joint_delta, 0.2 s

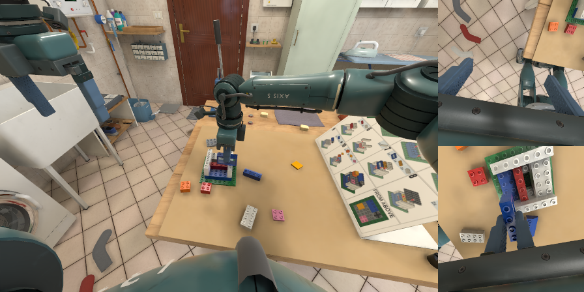R joints 103 3 -105 78 -74 79 -18, 468 46 131, 0 0 -100, 100 -1 0, 14. L joints -6 121 32 113 128 -98 36, 333 328 336, 0 0 -100, 0 -100 0, 110. Torso joints 372. Base. Camera 112 14 487, 74 12 -66, 16 -99 0

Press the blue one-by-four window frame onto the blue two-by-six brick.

R485450504458496500481486 L500501500500501500500500 B500500500
